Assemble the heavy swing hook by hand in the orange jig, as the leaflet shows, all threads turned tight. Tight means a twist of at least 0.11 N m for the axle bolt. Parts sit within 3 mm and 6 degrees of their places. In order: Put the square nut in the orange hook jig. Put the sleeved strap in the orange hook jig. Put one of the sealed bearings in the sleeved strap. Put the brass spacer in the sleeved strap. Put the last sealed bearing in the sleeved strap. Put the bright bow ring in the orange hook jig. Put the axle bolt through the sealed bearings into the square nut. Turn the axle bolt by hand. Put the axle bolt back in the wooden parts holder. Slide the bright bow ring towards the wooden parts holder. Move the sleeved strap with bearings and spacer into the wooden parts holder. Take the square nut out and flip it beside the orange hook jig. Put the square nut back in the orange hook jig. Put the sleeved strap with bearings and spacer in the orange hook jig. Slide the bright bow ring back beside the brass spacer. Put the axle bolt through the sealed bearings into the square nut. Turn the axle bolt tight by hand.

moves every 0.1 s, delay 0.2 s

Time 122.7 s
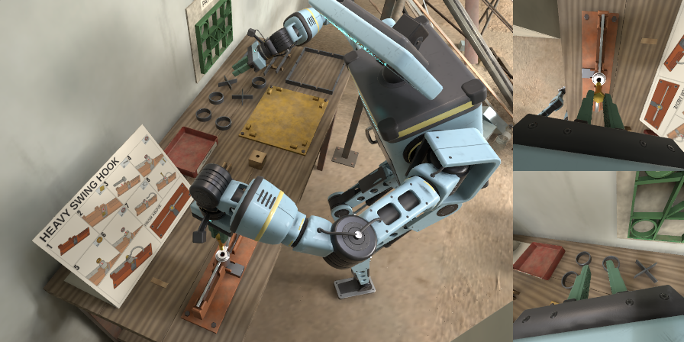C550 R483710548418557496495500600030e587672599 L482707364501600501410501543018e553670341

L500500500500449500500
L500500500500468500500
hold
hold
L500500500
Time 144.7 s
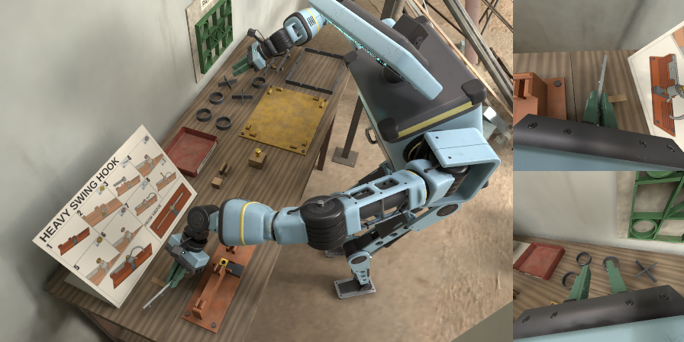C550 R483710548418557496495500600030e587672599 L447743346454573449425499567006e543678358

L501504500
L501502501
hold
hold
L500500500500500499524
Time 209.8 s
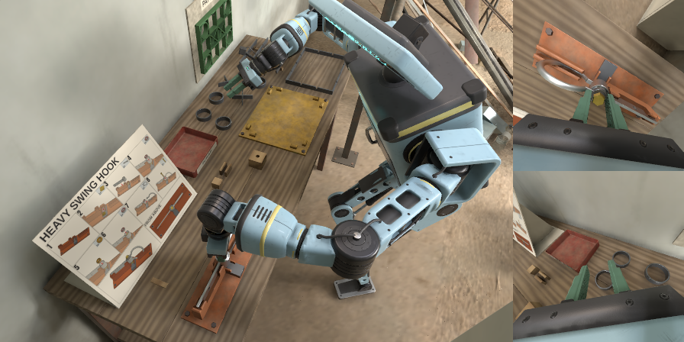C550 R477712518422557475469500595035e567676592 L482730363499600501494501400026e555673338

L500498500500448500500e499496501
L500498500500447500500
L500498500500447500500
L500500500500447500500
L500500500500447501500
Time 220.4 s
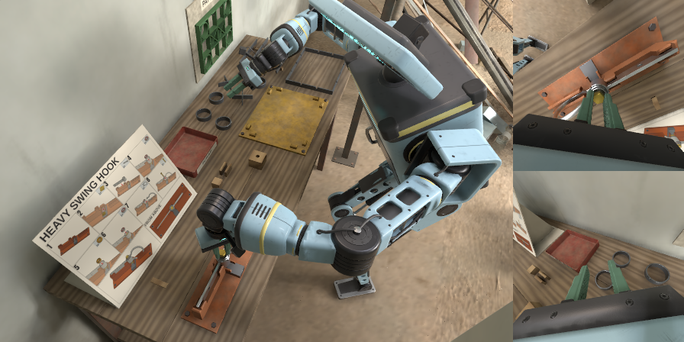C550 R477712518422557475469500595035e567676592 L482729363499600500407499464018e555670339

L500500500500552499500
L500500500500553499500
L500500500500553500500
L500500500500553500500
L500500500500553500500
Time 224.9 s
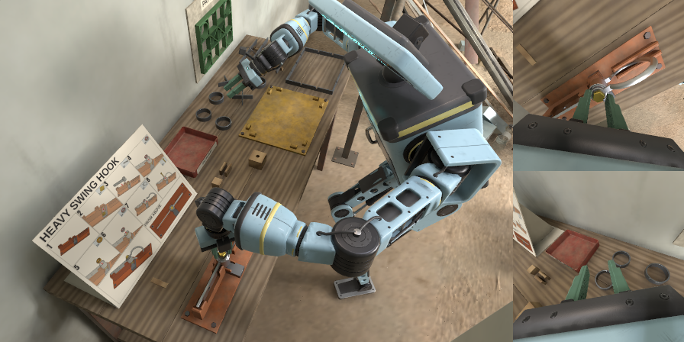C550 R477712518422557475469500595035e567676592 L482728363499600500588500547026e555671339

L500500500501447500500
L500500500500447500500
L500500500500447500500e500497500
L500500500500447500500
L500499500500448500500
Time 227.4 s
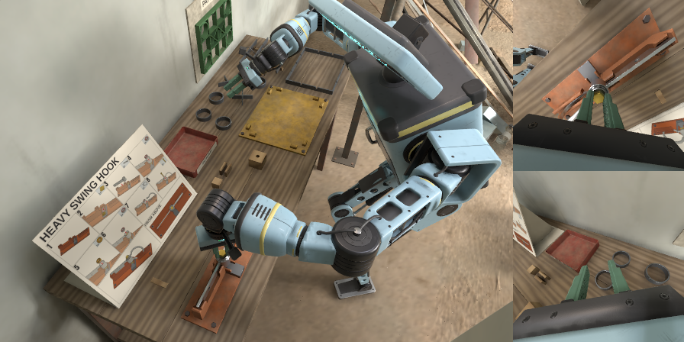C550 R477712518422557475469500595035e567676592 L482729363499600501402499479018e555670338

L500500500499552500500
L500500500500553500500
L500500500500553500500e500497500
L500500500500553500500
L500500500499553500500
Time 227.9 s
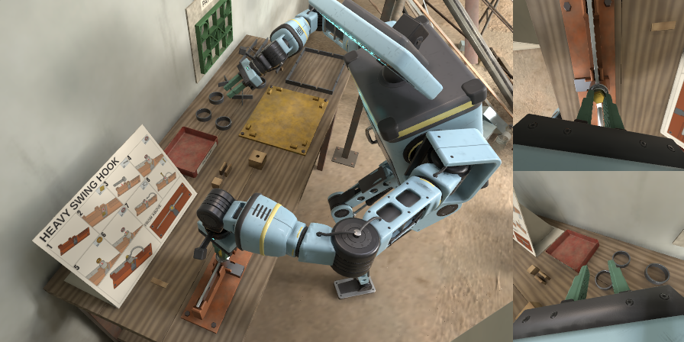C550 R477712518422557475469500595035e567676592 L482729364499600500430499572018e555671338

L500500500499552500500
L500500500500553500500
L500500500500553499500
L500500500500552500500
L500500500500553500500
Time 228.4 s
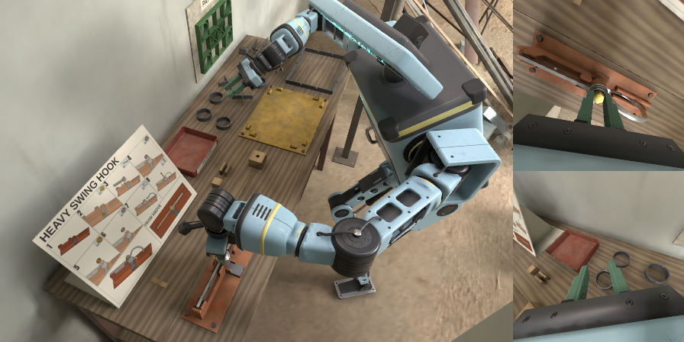C550 R477712518422557475469500595035e567676592 L482729364499600500524500597018e555671338

L500500500500553500500
L500500500500553500500
L500500500500552500500e500496500
L500500500500552500500
L500500500500553500500
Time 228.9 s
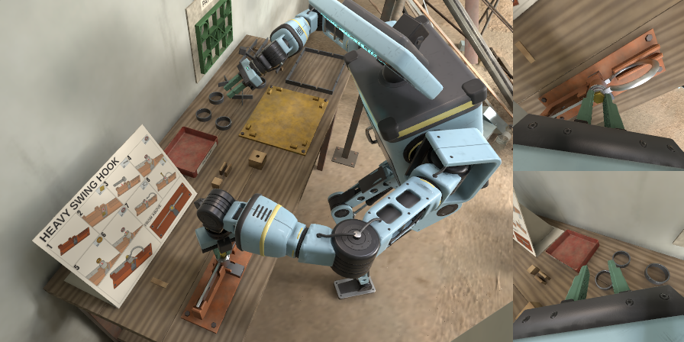C550 R477712518422557475469500595035e567676592 L482729364499600501595501532018e555672338

L500500500500553500500
L500500500500553500500
L499500500499553500500
L499500500499552500500
L500500500500553500500
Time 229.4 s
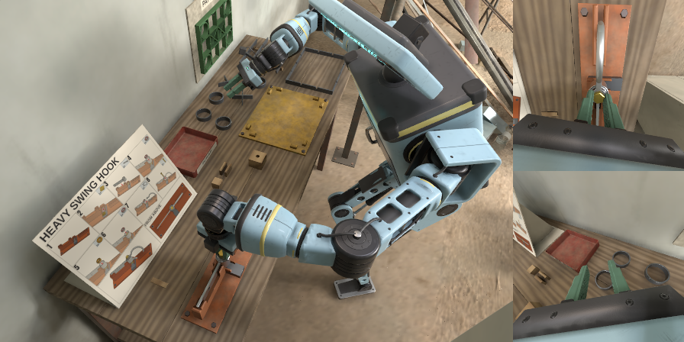C550 R477712518422557475469500595035e567676592 L482729363499600501578501437018e555672338

L500500500500553500500
L500500500500541500500
L500500500500519500500
hold
hold
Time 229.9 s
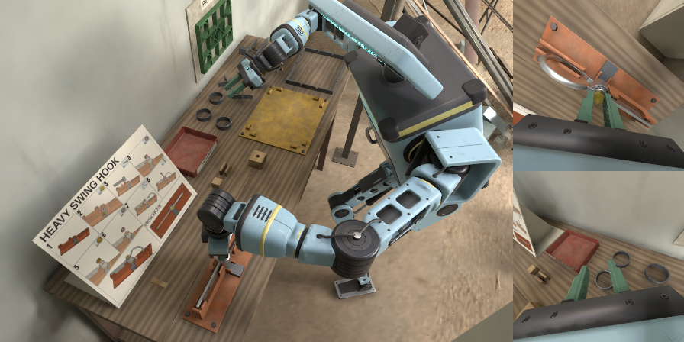C550 R477712518422557475469500595035e567676592 L482730363499600500496500400018e555673338

L500500500500500500510
L500500500500500500508
hold
hold
L500500500500496500500
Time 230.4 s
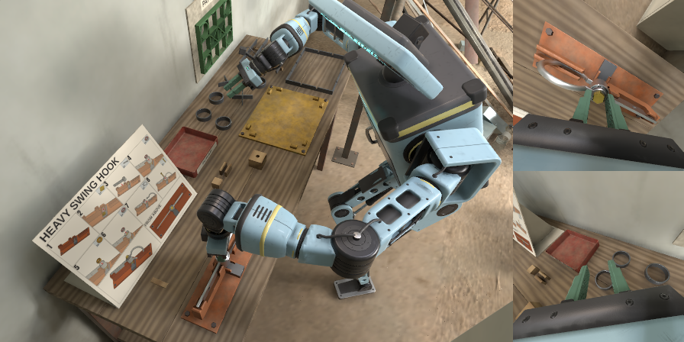C550 R477712518422557475469500595035e567676592 L482730363499600500492500400026e555673338

L500499500500478500500
L500498500500458500500e500496500
L500498500500449500500
L500498500500447500500
L500498500500447500500
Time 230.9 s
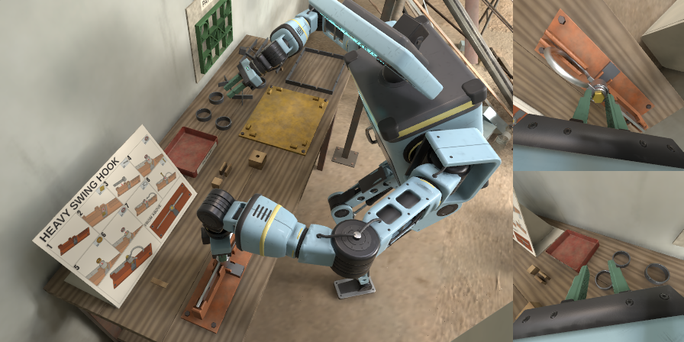C550 R477712518422557475469500595035e567676592 L482729363499600500525501403026e555672338

L500500500500447501500
L500500500500447501500
L500500500500448500500e501498500
L500500500500448500500
L500500500500447501500
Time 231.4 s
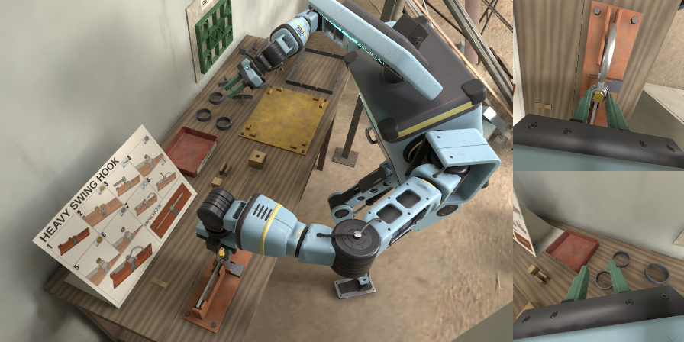C550 R477712518422557475469500595035e567677592 L482729363499600500595501469026e555672338

L500500500500447501500
L500500500501447500500e500497500
L500500500501447500500
L500499500500448500500
L500500500500448500500
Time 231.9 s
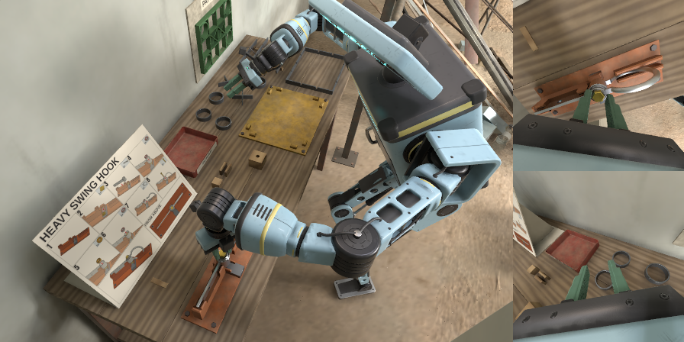C550 R477712518422557475469500595035e567677592 L482729363499600500576500564026e555671338

L500500500500447500500
L500500500500447500500
L500500500500448501500
L500500500500447501500e499497500
L500500500500447500500
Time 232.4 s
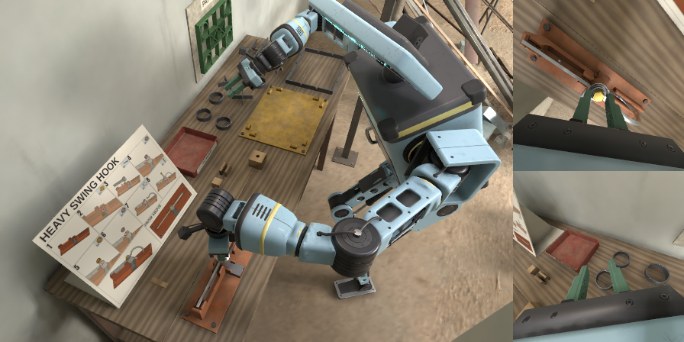C550 R477712518422557475469500595035e567677592 L482728364500600501487499599026e555671338

L499500500500447500500
L500500500500448500500
L500500500500448500500
L500501500500447500500
L500502500500447500500e501498500
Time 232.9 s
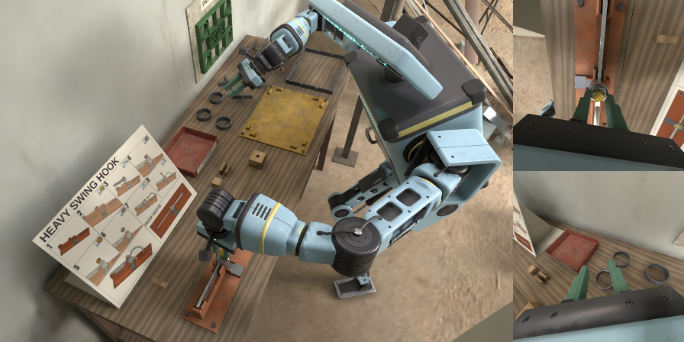C550 R477712518422557475469500595035e567676592 L482728364499600500409499542026e555670338

L500502500500451500500
L500501500500469500500
hold
hold
hold
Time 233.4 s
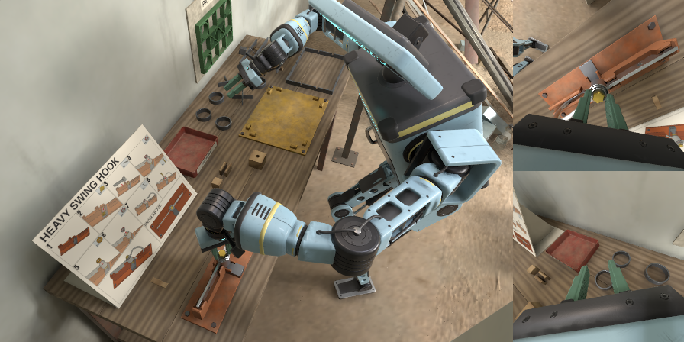C550 R477712518422557475469500595035e567676592 L482729363499600500409499458026e555670339

L500500500500500500474
hold
hold
hold
L500500500500512500500
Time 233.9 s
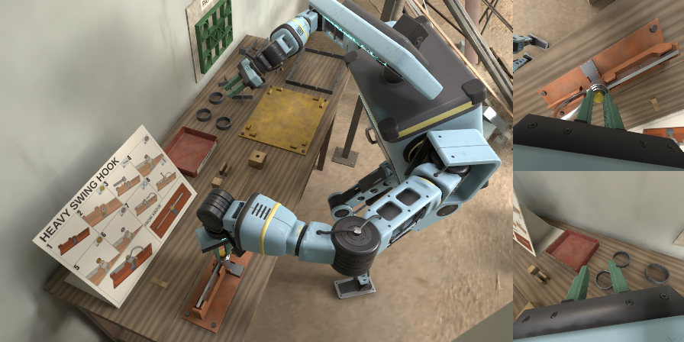C550 R477712518422557475469500595035e567676592 L482729363499600500410499457018e555670339

L500500500500533500500
L500500500500547500500
L500500500500552500500
L500500500500551500500
L500500500500552500500e500498500
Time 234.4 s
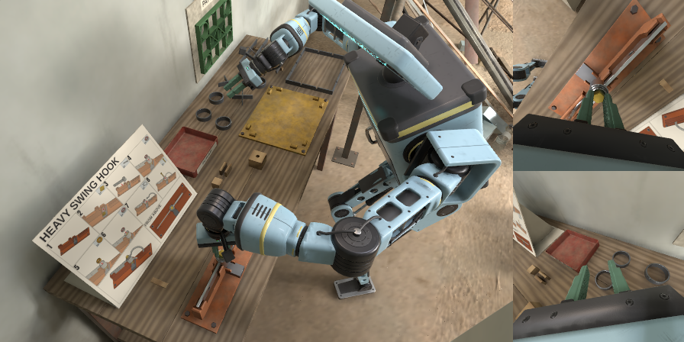C550 R477712518422557475469500595035e567676592 L482729363499600500400499499018e555671338

L500500500500552499500
L500500500500552499500
L500500500500552500500
L500500500500552500500
L500500500500551500500
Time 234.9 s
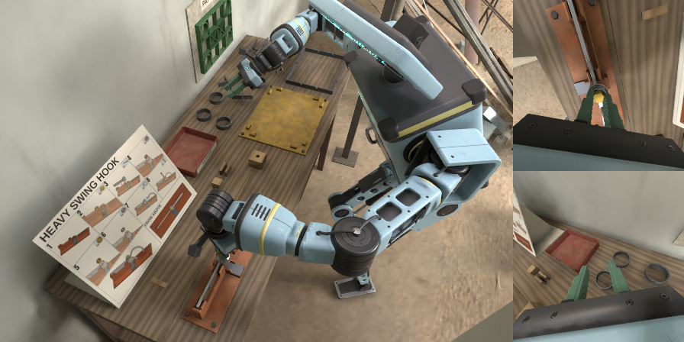C550 R477712518422557475469500595035e567676592 L482729364500600501444499583018e555671339

L500500500500552500500
L500500500500552500500
L500500500499552500500e500498500
L500500500499552500500
L500500500500552500500
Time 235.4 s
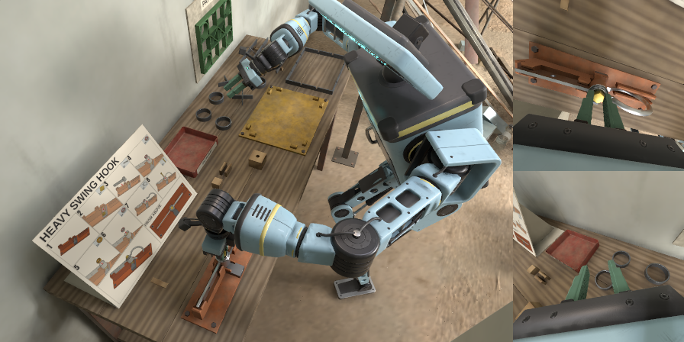C550 R477712518422557475469500595035e567676592 L482729364500600501539499592018e555672339

L500500499500552500500
L500500499500552500500
L500500500500551500500
L500500500500551500500e500498500
L500500500500552500500
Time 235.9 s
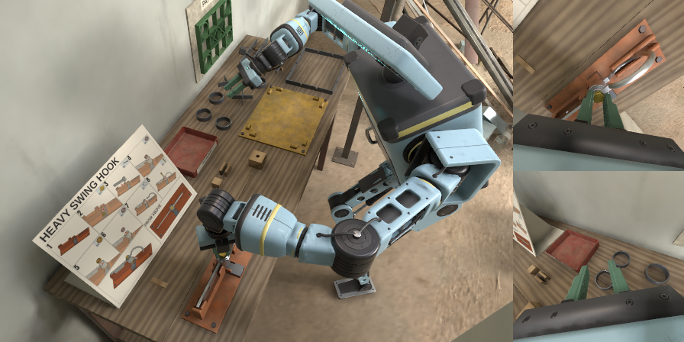C550 R477712518422557475469500595035e567677592 L482729364499600500599501517018e555672338

L500500500500552500500
L499500500500552500500
L499500500499552500500
L500500500499552500500
L500500500500553500500
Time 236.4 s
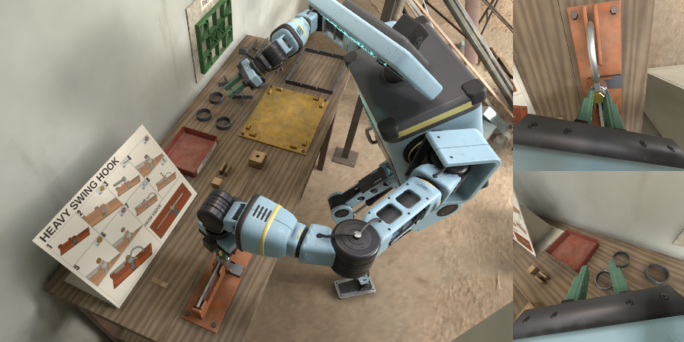C550 R477712518422557475469500595035e567677592 L482729363499600501568501427018e555672338

L500500500500540500500
L500500500500520500500
hold
hold
L501500500500501500510
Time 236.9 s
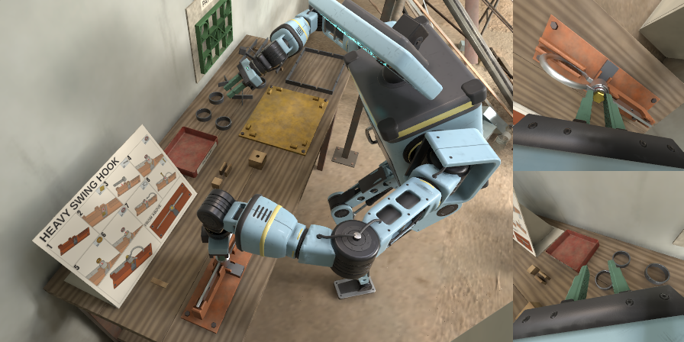C550 R477712518422557475469500595035e567677592 L482729363499600501501501400020e555673338

L501500500500501500508
L500500500
hold
L500499500
L500494500
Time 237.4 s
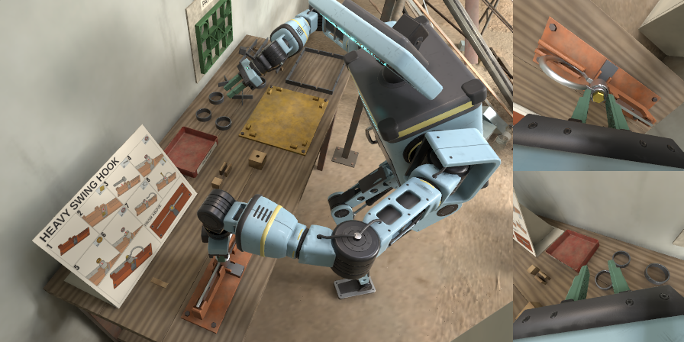C550 R477712518422557475469500595035e567677592 L482729363499600501499501400028e555673338

L500487500
L501475500e500486500
L503464501500500500540e502481499
L513458502500500499540e507480494
L522459504500500499533e514481488
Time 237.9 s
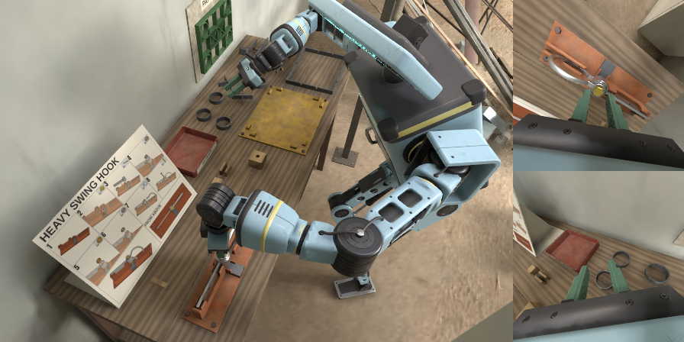C550 R477712518422557475469500595035e567677592 L482721363499600501499501400029e555670338

L526468505
L526478505
L520487504
L513491503500500500500
L506496502
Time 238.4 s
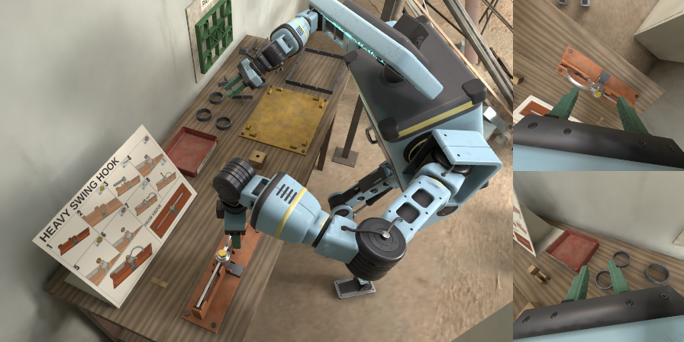C550 R477712518422557475469500595035e567676592 L494704366499600501499501400070e562661332

L502499501
L500500500
hold
hold
hold
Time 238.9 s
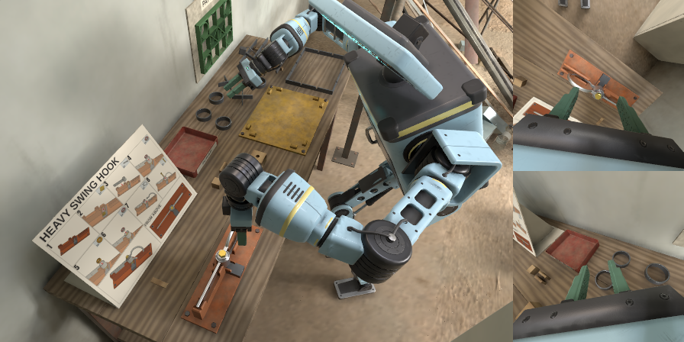C550 R477712518422557475469500595035e567676592 L497702367499600501499501400070e564660330

hold
hold
hold
hold
hold
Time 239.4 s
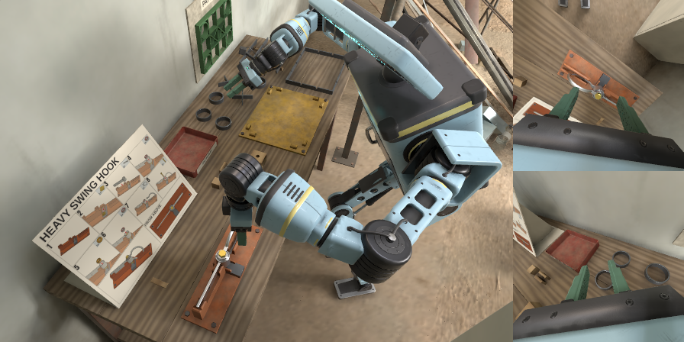C550 R477712518422557475469500595035e567676592 L497702367499600501499501400070e564660331

done
